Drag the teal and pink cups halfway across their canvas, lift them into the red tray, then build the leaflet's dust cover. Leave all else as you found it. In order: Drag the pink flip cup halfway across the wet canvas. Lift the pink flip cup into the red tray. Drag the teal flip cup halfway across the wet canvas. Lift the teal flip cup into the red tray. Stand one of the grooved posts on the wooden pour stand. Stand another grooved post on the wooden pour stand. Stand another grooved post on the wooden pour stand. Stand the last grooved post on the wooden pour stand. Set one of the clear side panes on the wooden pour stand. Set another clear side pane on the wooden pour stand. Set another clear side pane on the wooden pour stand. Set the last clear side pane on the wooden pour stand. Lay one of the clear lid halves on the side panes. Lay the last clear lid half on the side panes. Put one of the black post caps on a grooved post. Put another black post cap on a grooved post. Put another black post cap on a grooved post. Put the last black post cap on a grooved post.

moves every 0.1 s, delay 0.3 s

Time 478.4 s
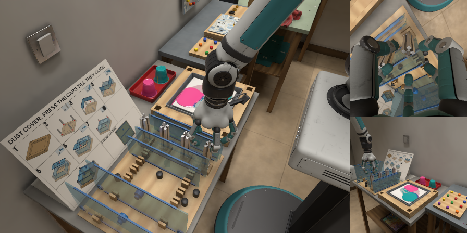C547 R527651368500600500453500412065t500459647i539487647m524533646r476533647l461487647e584504366

R502505501t500502500i498501500m500499500r501499500l502501500
R502512501500499500500t500506500i494502500m498496500r503496500l505502500
R502520501l505502500
R501524500t500506500i494502500m497496500r503496500l505502500
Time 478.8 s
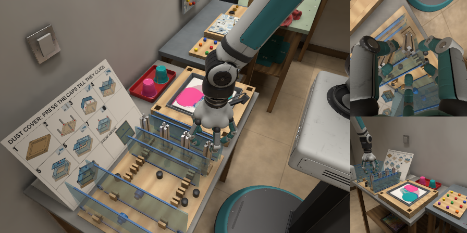C547 R527652368500600500453500412065t500460647i538488647m524533646r476533647l461488647e583504366

R501521500t500506500i494502500m497496500r503496500l506501500
R501515501t500506500i494502500r503496500l506501500
R501507501t500506500i494502500m497496500r503496500l506502500
Rt500506500i494502500m497496500r503496500l506502500
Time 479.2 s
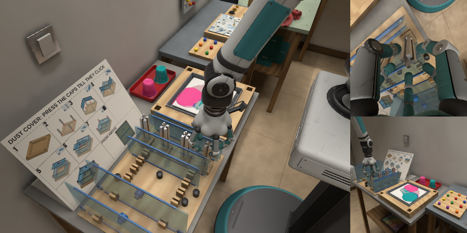C547 R527661368500600500453500412052t500467647i531490647m521528646r480528647l468490647e574508367

R501499500t500506500i494502500r503496500l506502500
Rt500506500i494502500m497496500r503496500l506502500
Rt500506499i494502499m497496500r503496499l506502499
Rt500506499i494502499m497496500r503495499l506502499
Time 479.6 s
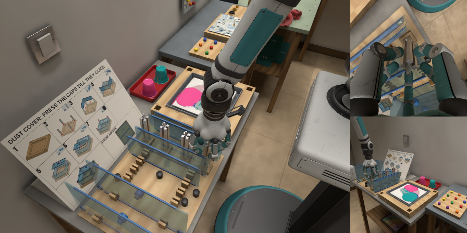C547 R527663368500600500453500412038t500476647i524492647m517524646r484523647l476492647e572509367

Rt500505500i494502500m497496500r503496500l505502500
Rt500504500i495501500m497496500r502497500l505502500
Rt500499500i500500499m497496500r499501500l500500499
Rt500507496i489503494m494492495r506492495l510503494
